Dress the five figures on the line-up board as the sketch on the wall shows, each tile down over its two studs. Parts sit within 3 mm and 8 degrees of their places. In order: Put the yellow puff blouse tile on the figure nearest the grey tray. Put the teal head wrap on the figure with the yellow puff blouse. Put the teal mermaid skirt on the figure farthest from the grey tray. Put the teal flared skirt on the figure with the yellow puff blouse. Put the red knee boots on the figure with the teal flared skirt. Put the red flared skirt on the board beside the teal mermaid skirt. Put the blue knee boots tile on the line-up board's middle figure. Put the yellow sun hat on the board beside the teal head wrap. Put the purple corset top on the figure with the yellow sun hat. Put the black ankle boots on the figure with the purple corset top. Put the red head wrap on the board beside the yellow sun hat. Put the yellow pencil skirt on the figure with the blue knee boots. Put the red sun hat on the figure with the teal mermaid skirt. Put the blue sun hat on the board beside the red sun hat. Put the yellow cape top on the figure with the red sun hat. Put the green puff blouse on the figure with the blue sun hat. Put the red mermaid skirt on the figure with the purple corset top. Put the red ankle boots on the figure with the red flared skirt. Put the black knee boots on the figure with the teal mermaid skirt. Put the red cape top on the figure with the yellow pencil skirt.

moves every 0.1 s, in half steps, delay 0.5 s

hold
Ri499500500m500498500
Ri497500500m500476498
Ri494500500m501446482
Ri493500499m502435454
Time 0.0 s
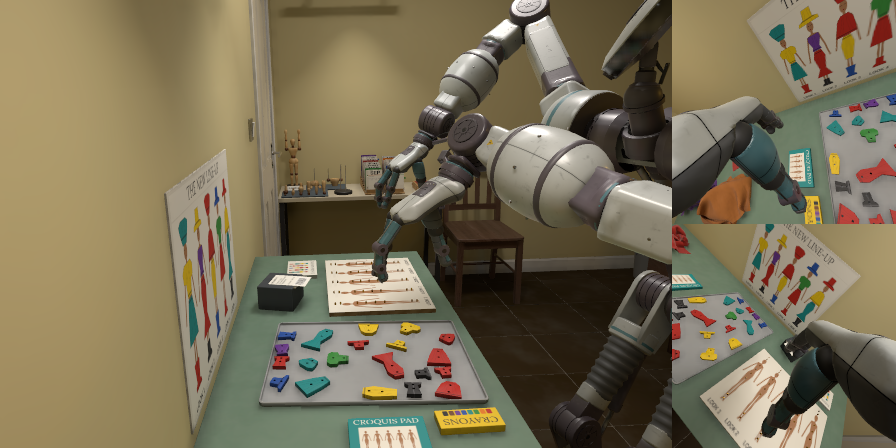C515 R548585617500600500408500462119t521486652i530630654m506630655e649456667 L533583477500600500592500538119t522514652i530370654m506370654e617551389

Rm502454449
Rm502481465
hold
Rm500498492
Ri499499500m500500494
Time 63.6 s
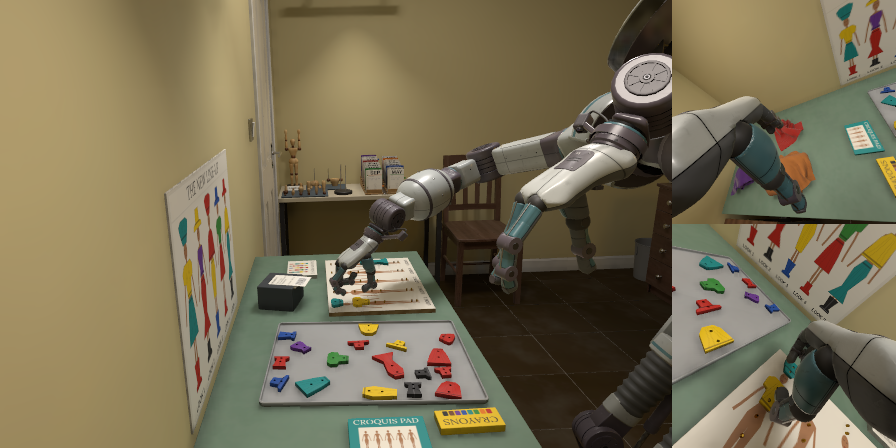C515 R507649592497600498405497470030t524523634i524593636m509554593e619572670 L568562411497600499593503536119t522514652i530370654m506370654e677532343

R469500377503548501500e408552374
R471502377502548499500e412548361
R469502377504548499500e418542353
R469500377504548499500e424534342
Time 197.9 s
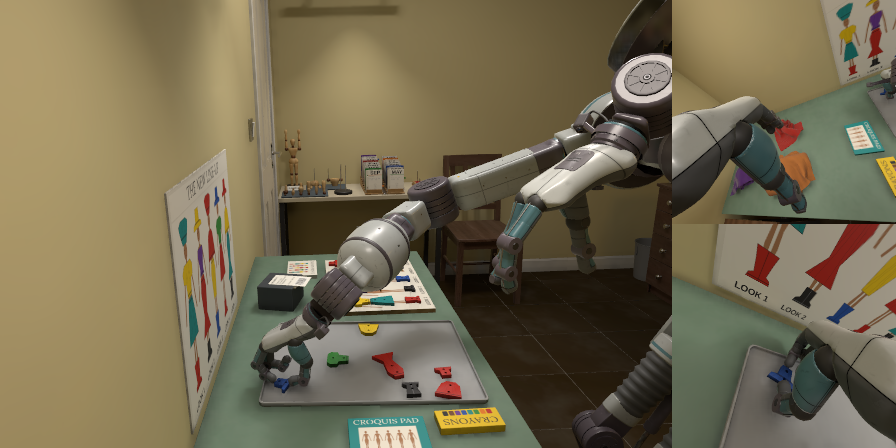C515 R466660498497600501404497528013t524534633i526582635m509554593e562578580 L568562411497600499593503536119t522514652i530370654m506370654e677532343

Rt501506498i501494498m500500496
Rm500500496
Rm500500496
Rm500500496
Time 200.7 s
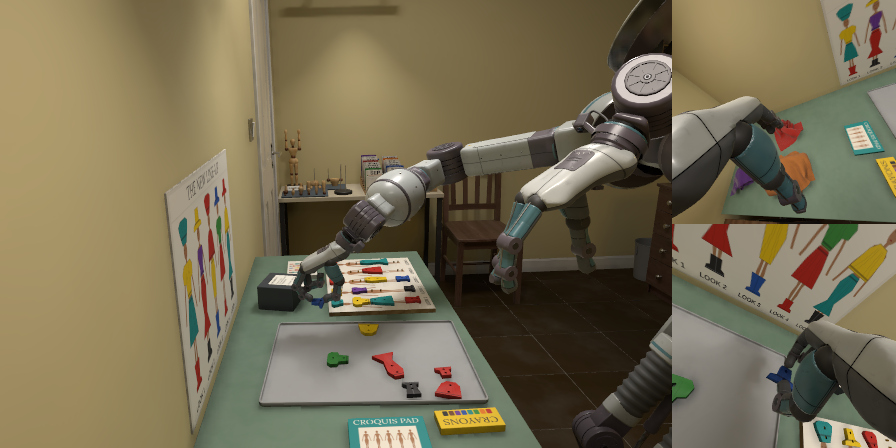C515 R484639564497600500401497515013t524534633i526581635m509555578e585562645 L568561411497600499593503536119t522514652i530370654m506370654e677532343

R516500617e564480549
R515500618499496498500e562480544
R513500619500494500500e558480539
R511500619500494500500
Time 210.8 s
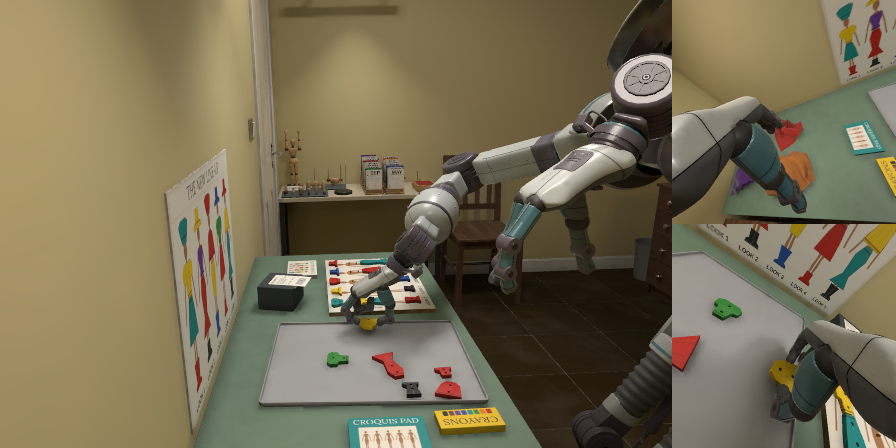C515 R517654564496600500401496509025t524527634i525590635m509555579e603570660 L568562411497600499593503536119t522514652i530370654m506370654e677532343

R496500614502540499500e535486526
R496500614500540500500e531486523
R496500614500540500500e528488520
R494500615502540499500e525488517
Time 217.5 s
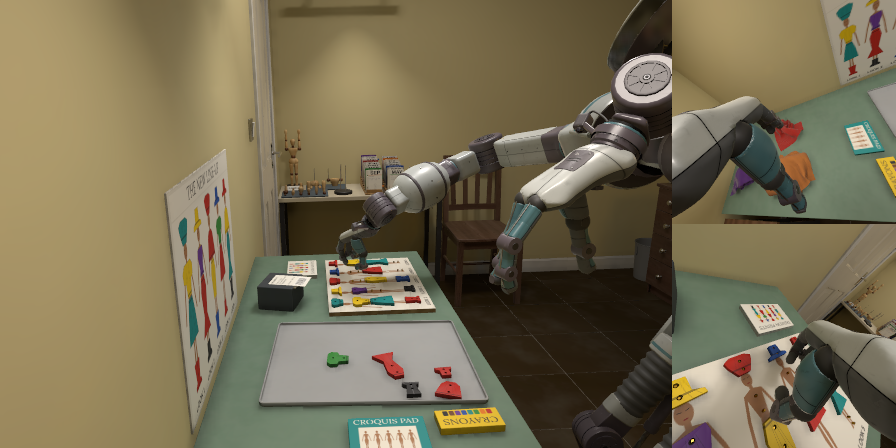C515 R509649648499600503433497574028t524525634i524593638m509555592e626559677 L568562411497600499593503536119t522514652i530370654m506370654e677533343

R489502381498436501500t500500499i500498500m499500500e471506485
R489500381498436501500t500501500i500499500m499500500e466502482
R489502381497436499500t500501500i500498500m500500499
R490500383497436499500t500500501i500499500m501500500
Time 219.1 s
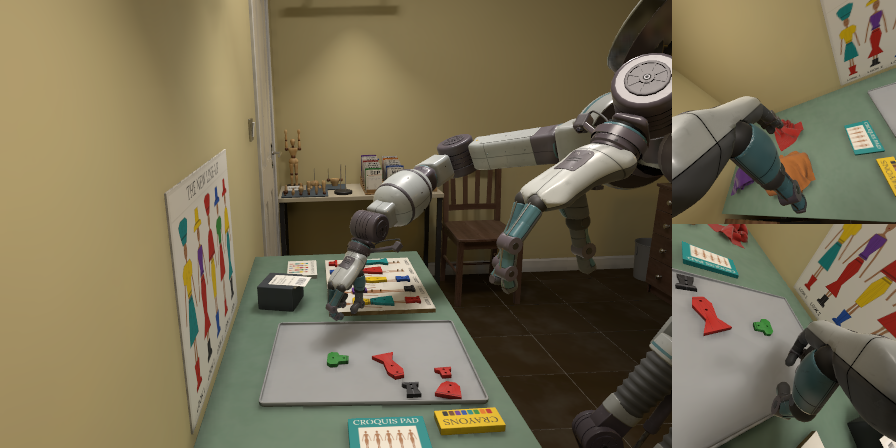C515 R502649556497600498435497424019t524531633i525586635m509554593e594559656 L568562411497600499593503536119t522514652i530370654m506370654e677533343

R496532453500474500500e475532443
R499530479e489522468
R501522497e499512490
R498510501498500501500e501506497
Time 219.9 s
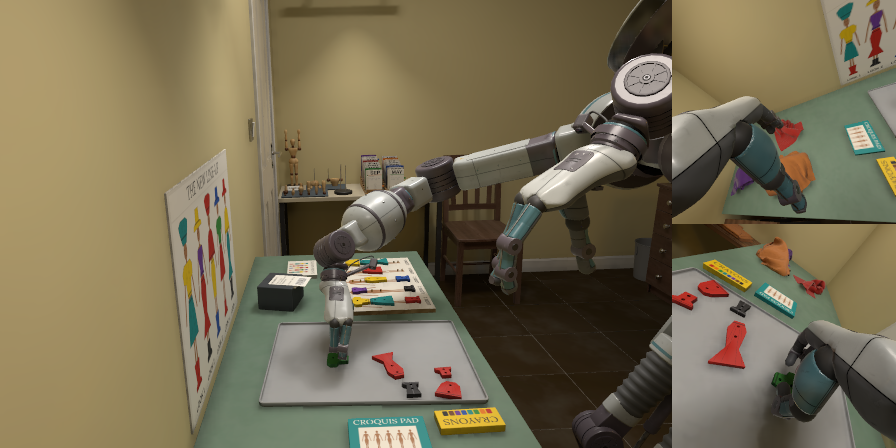C515 R500656521500600497494497400019t524531633i525586635m509554593e574572625 L567562410497600499593503536119t522514652i530370654m506370654e677533343

hold
R501508502500498500500
R501514502
R500518500
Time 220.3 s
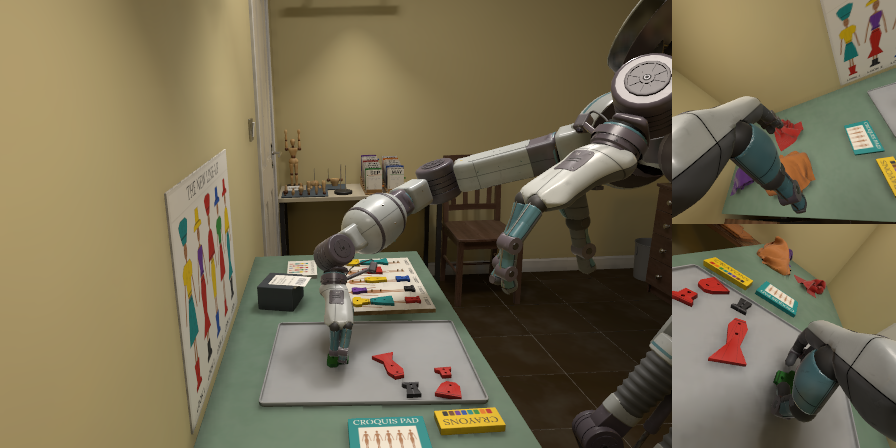C515 R499657521500600496495496400019t524531633i525586635m509554593e574572625 L568562411497600499593503536119t522514652i530370654m506370654e677532343

R498514501
R500514500
R500512500t500502500i500499500
R500510500t500501500
R500508500t500503499i500497499m500500498
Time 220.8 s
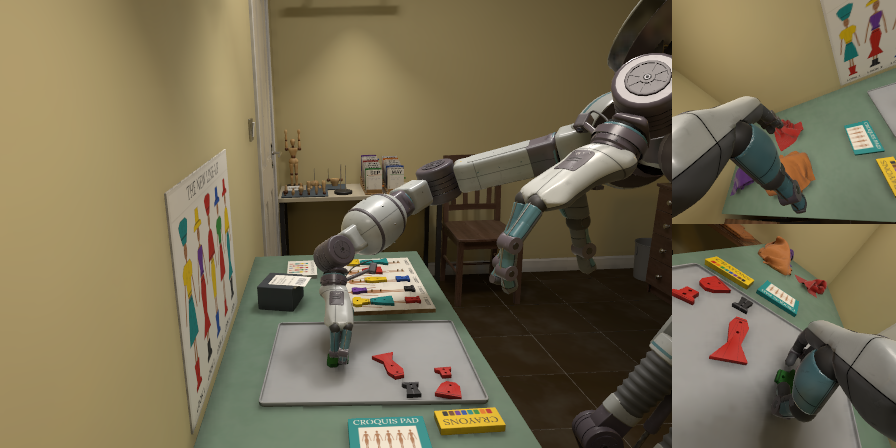C515 R500658521500600496495496400019t524531633i525586635m509554593e574573625 L568562411497600499593503536119t522514652i530370654m506370654e677532343

Rt500505499i500495499m500499496
R500508500t501506499i501495499
Ri501496499m500500496
Rt500504499i500497499m500500496
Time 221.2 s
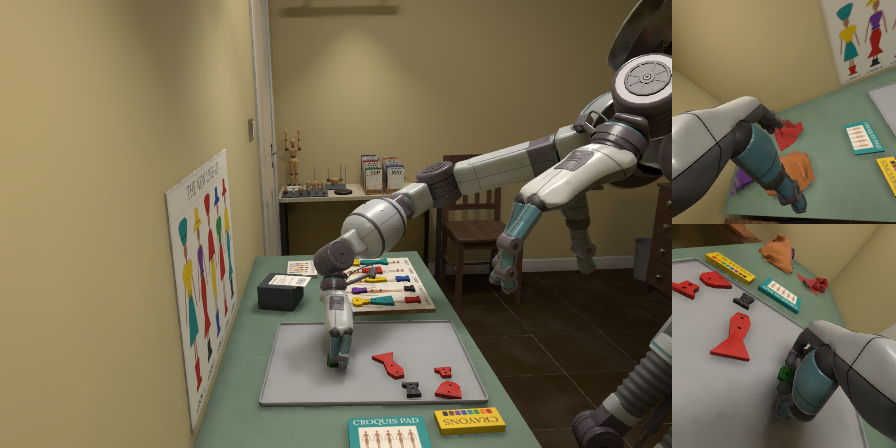C515 R499661521500600496495496400018t524532633i525585635m509554593e575575624 L568562411497600499593503536119t522514652i530370654m506370654e677532343

Rt500503500m500500496
Rt500504500i500496500m500500496
Rm500500496
Rt500504499i501495499m500500496
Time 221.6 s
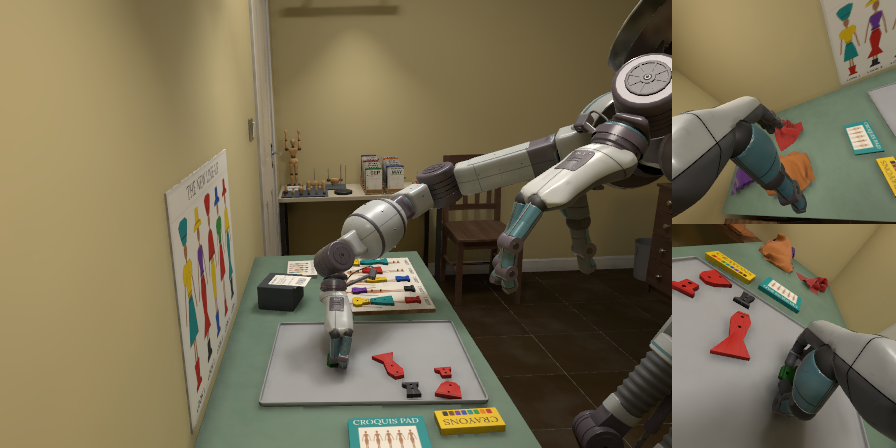C515 R499662521500600496495496400010t525536632i526581634m509554589e575575624 L568562411497600499593503536119t522514652i530370654m506370654e677532343

Rt500505499m500500496
R500500500
R502490499m500501498
R502472506
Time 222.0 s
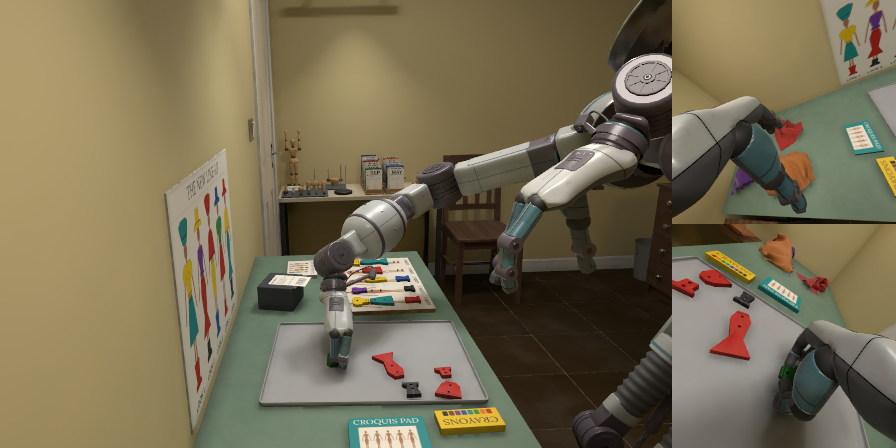C515 R499662522500600496495496400009t525537632i526580634m509554584e575575624 L568562411497600499593503536119t522514652i530370654m506370654e677532343

R502452516t500503499i500497499m500502499e502470523
R503446544t500502500i500498500m500501500e510464539
R508454576500498500500m500500502e525470557
R511468602m500499503e539482569
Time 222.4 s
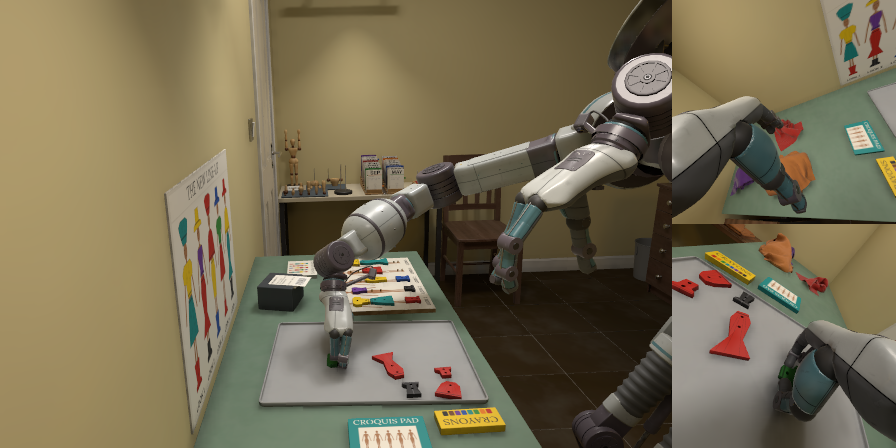C515 R499661521500600496495496400009t524537632i526580634m509554580e575575624 L568562411497600499593503536119t522514652i530370654m506370654e677532343

R511480615t501503499i501497499e544486569
R511492619i501496498m500500499e546490564
R513500619499498498500t501504498m500501498e547494560
R512500617t500505498i500495498e547494555
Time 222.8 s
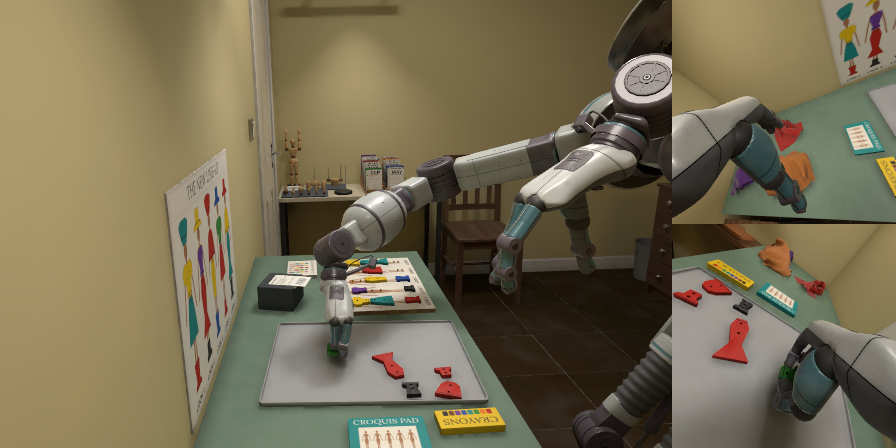C515 R500654525500600496496496400010t524537633i526580635m509556579e575571628 L568562410497600499593503536119t522514652i530370654m506370654e677532343

R513502619502498499500t500504498i500496498e546494552
R511500619502498499500i500497499m500500499e545492548
R511500619t500503499e543492544
R513498619t500502499i500498499m500500501e542492540
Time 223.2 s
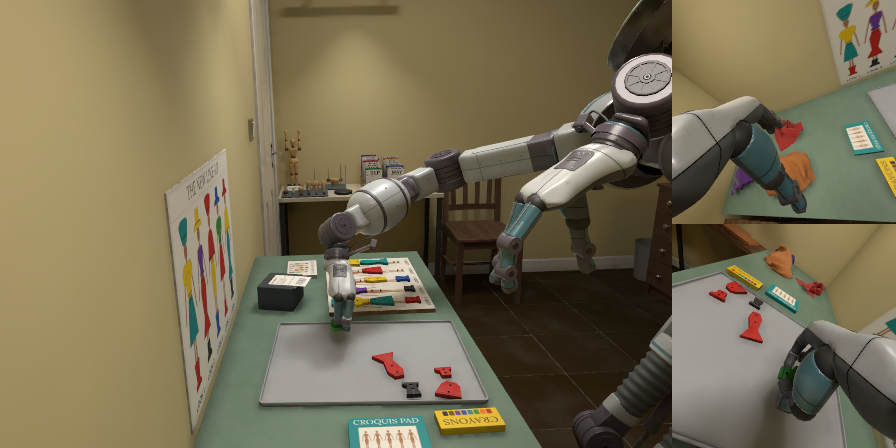C515 R502649547499600496496496400010t524537633i526580635m509555581e584567642 L568562411497600499593503536119t522514652i530370654m506370654e677532343

R513498619m500499502e539492537
R513502619499498498500m500499503e537492533
R513502619e534494528
R511500619502498499500e530490525
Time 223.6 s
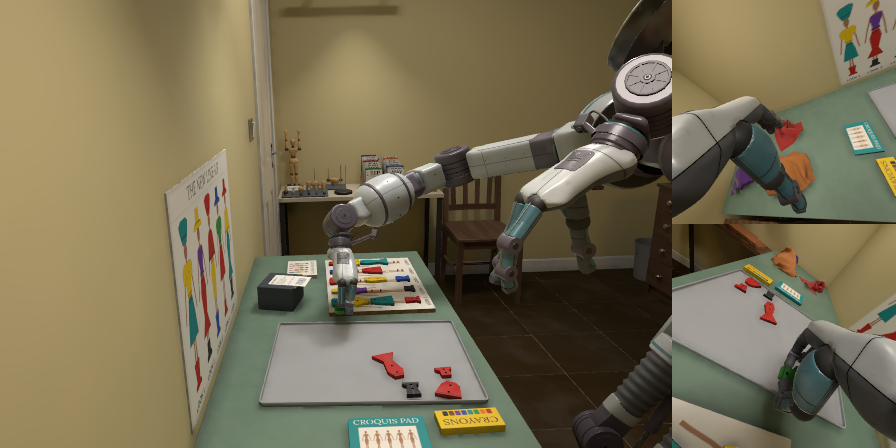C515 R504649573499600496498496400010t524537633i526580635m509556579e596566655 L568562411497600499593503536119t522514652i530370654m506370654e677533343

R511500619502498499500e529492522
R513502619e524494519
R511500619e522496515
R511498619t500503499i500497499e517494513
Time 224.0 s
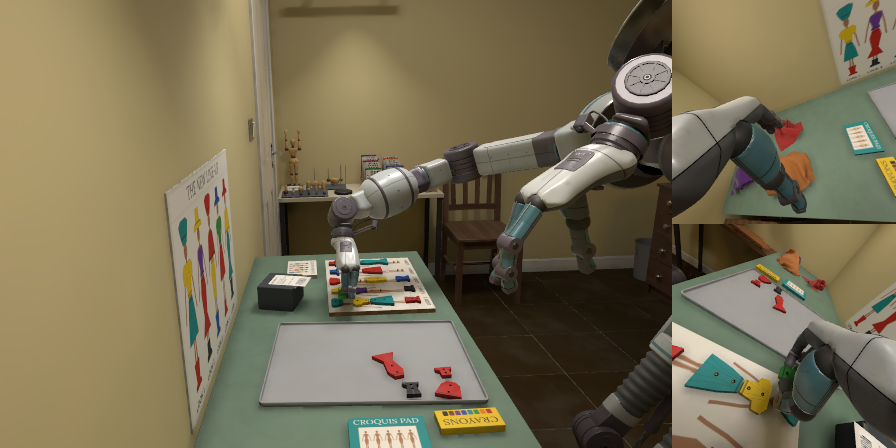C515 R506649594500600496499496400010t524537633i526580635m509555581e602564661 L568562411497600499593503536119t522514652i530370654m506370654e677533343

R510498617502498499500t500502499i500498499e512496509
R512502617t500503499i500497499m500500499e506498504
R512500617502498499500t501504499m500501498e501500502
R510504611i501496499e497500497
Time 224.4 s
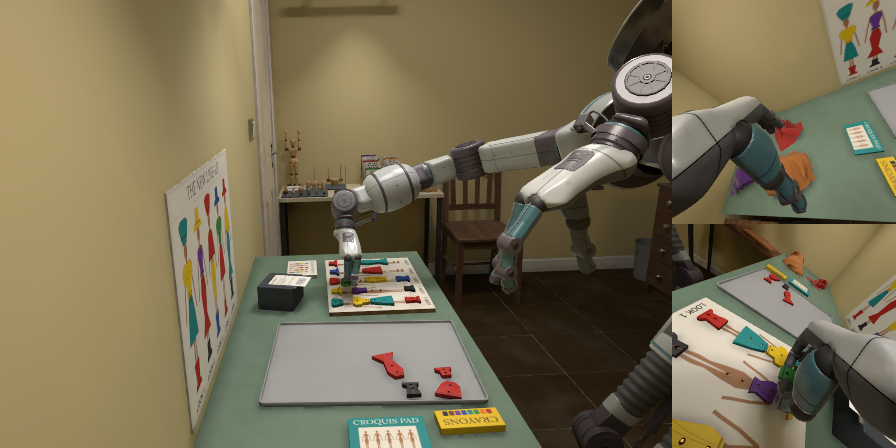C515 R509649618500600496500496400010t524537633i526580635m509555582e609563666 L568562411497600499593503536119t522514652i530370654m506370654e677532343

R509512597t501505498i501495498m500501498e488506491
R506520570502498499500
R503526539
R500526513t501506498i501494498
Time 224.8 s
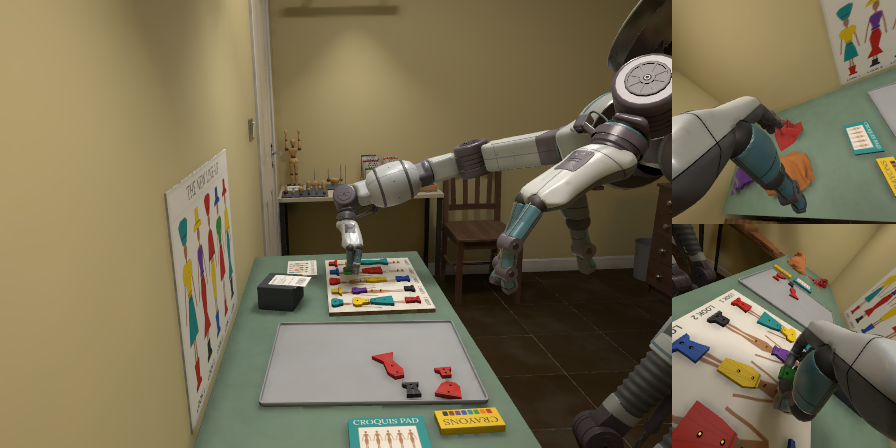C515 R511649642500600496501496400010t524537633i526580635m509555582e611563668 L568562411497600499593503536119t522514652i530370654m506370654e677533343

R499516503
Rt500504499i500496499
R500502500t500502499i500498499m500500501
Rm500499502
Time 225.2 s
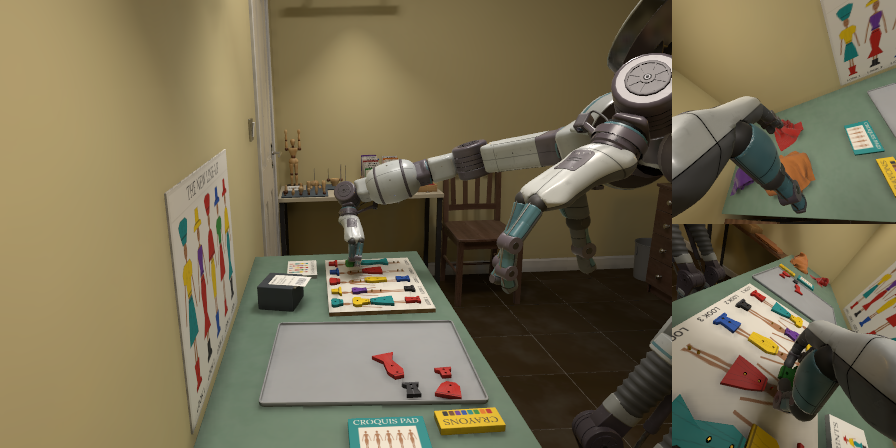C515 R513651662500600496501496400010t525537633i526580635m509556579e610564667 L568561411497600499593503536119t522514652i530370654m506370654e677533343

hold
Rm500499502
hold
hold
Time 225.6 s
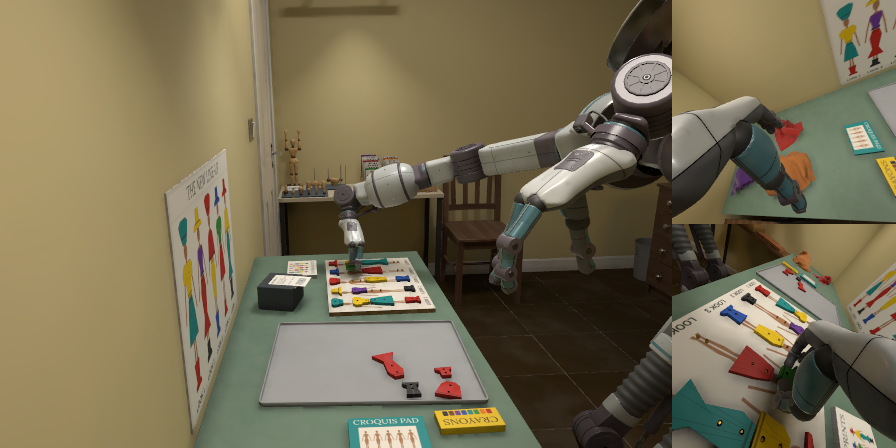C515 R513655664501600496502496400010t525537633i526580635m509556579e608566665 L567562411497600499593503536119t522514652i530370654m506370654e677533343

R502496499499500504500
R502492499500500511500
R504492501499500522500
R505496502499498532500t500503499m500500501
R508502504497498546500
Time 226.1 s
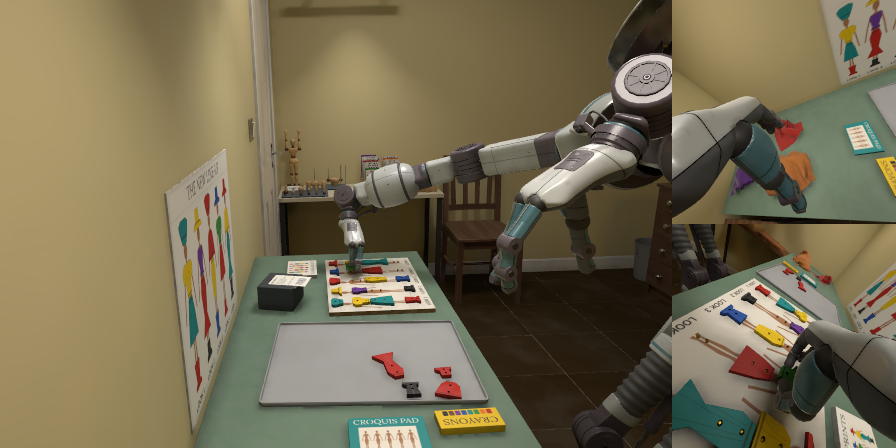C515 R513655664500600497502497400010t524537633i526580635m509555582e608566665 L568562411497600499593503536119t522514652i530370654m506370654e677533343

R508502504497498552500t500504499i500497499m500501500e594488549
R510504503497500550500i501496499m500501498
R507502502497500544500t501505499m500501497
R503502503499498532500t501505498i501495498
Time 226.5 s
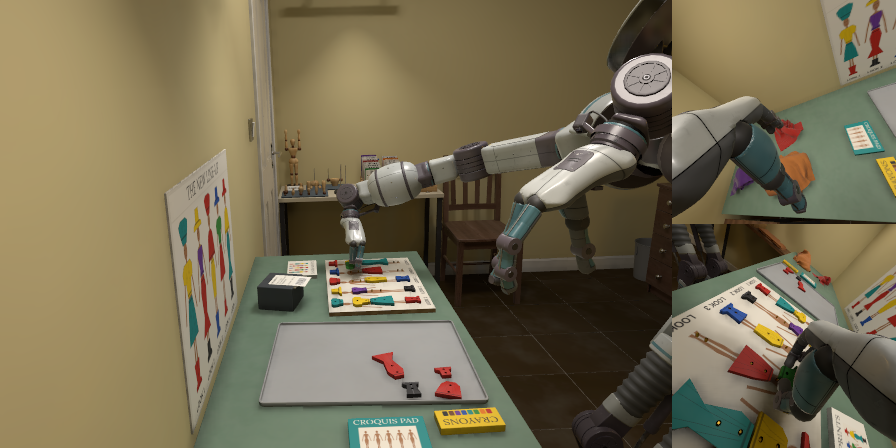C515 R513654663493600497502497400010t524537633i526580635m509555582e613565668 L567562411497600499593503536119t522514652i530370654m506370654e677533343

R501502504499498522500t501506498i501494498
R500504500t500505498i500495498m500500499
R502506499498500505500t500503499i500497499
R499504498t500502499i500498499m500499501
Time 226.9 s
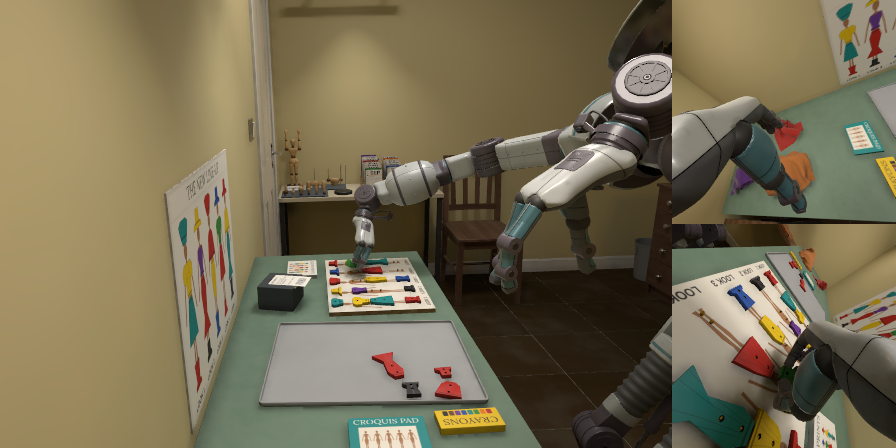C515 R513654664463593495504497400010t524537633i526580635m509556582e630563677 L568562411497600499593503536119t522514652i530370654m506370654e677533343

Rm500499502
Rm500499503
hold
hold
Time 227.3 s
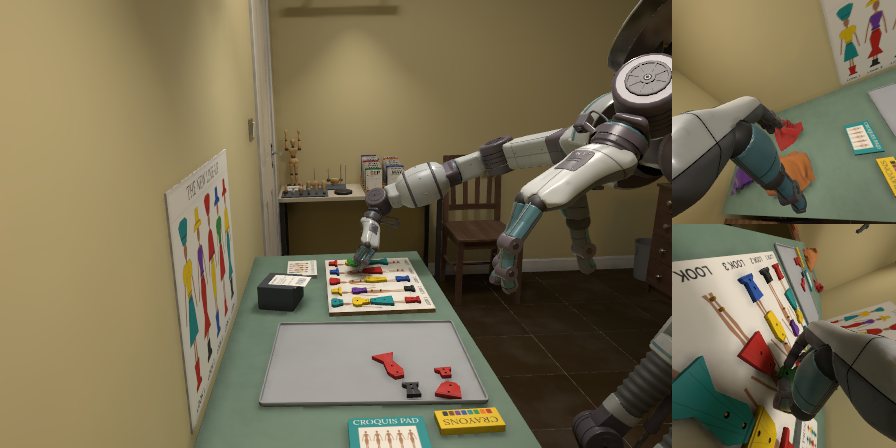C515 R513654664449586494505497400010t524537633i526580635m509556579e637563680 L568562411497600499593503536119t522514652i530370654m506370654e677533343

R501502502
R501506502
R501508502
R500510500
R500510500
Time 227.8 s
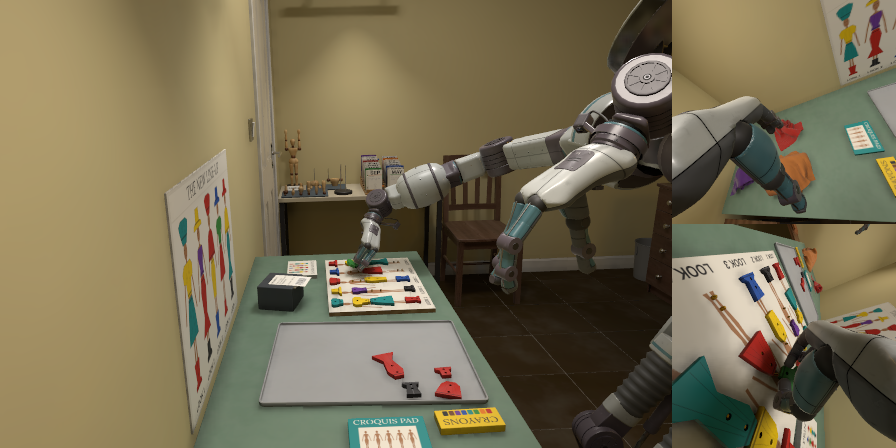C515 R513654664448585494505496400010t524537633i526580635m509555582e637563680 L568562411497600499593503536119t522514652i530370654m506370654e677533343

R500512500
R500512500
R500512500
hold
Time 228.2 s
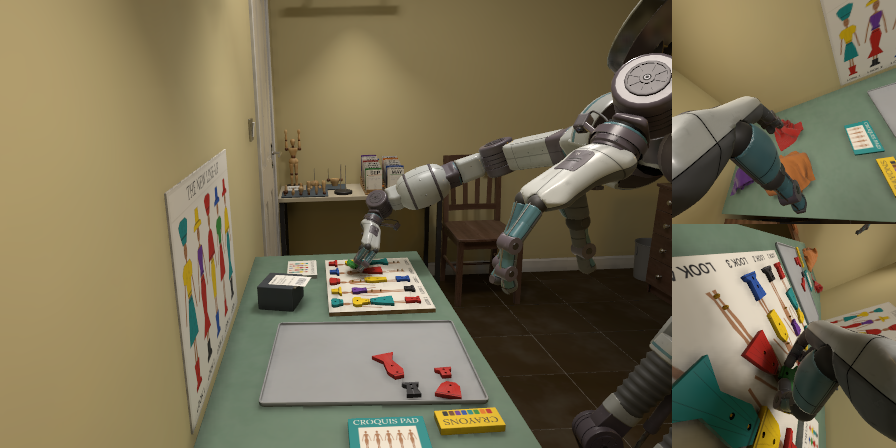C515 R513655664448585494505496400010t524537633i526580635m509555582e637564680 L568562411497600499593503536119t522514652i530370654m506370654e677533343

hold
hold
R500494500
R500488500
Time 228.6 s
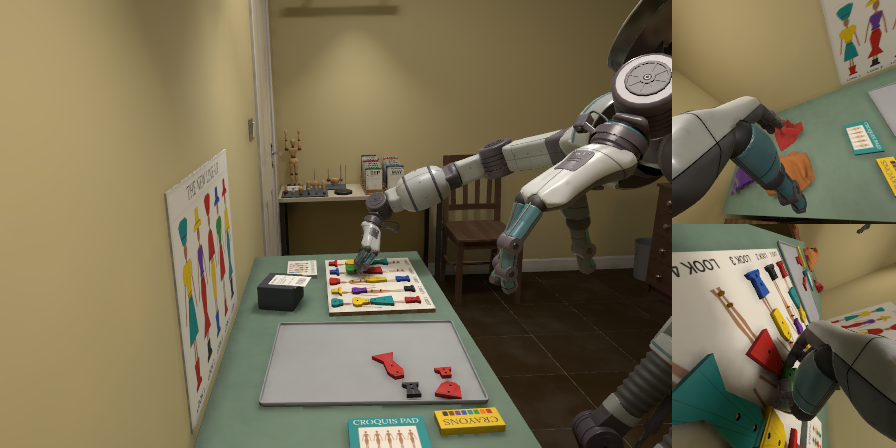C515 R513657664448585494505496400009t524537633i526580635m509555582e636565679 L568562411497600499593503536119t522514652i530370654m506370654e677533343

R500482500
R500482500
R500486500
R500492500
R500496500
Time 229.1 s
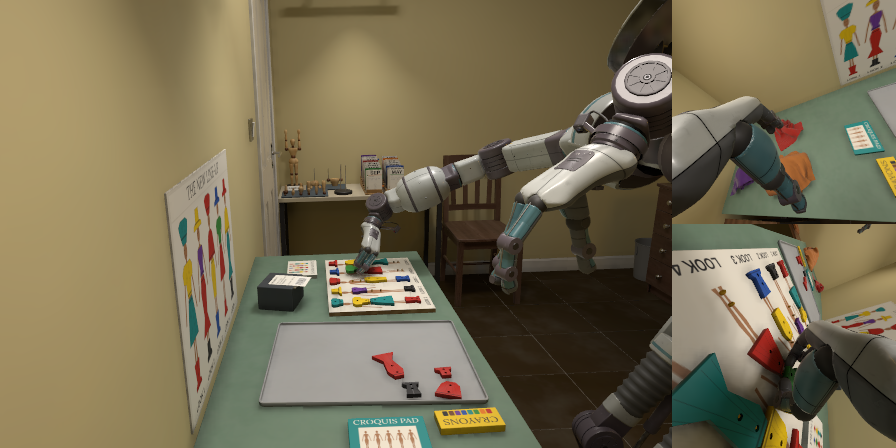C515 R513658664448585494505496400009t524538632i526579635m509555582e636565679 L568562411497600499593503536119t522514652i530370654m506370654e677533343

hold
hold
hold
R500500500501500496500
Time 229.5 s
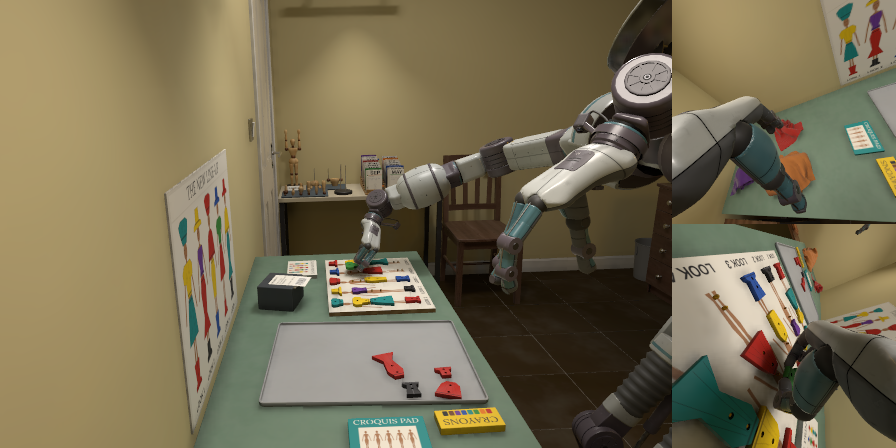C515 R513654664448585494505496400009t524538632i526579635m509555582e637563680 L568562411497600499593503536119t522514652i530370654m506370654e677533343

R503500501501500491500
R504498501502500487500e482492496
R504500501500502483500
R504502501501502485500
R504510501500500489500
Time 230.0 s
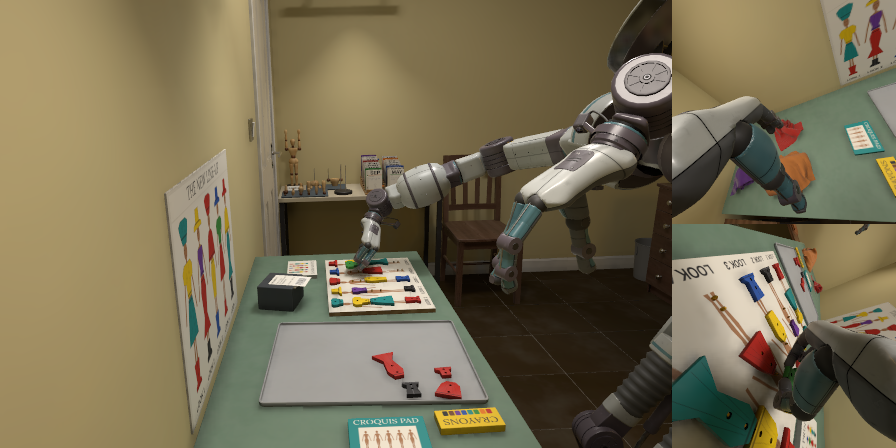C515 R513654664448585494505496400009t524538632i526579635m509555582e637563680 L568562411497600499593503536119t522514652i530370654m506370654e677533343

R503508501500500494500
R500506500
hold
hold
